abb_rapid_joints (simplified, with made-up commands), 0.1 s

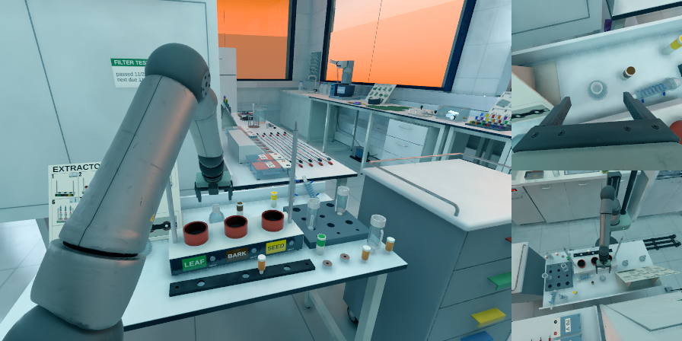R joints 38 37 19 100 -11 19 -8, 631 -229 141, 47 -6 -88, -13 -99 0, 98. Torso joints 465. Base. Camera -201 -156 569, 90 -25 -36, -26 -97 1
MoveAbsJ [38.3,36.7,19.4,99.5,-10.8,18.6,-8.5], v10, fine, tool0;
g_MoveTo 98.2;
Set_torso [465.3];
Set_base [0.0,0.0,0.0];

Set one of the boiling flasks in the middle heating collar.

MoveAbsJ [36.8,39.6,18.2,97.7,-11.3,17.4,-8.1], v150, fine, tool0;
g_MoveTo 58.2;
